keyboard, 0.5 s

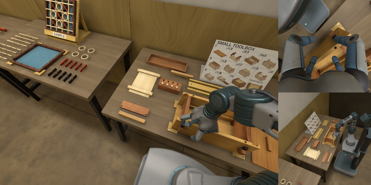R 274 590 217, 0 100 1, 37 -1 93, 84, tips 0 -51 157, 52 0 157, 0 51 157, -52 0 158. Base. Head 22 54. Camera 1544, 0 81 59, 100 0 0

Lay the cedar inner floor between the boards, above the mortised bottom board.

> d61 r40 s6 e6 x30 thumb 0 17 0 index -16 0 0 middle 0 -16 0 ring 16 0 0
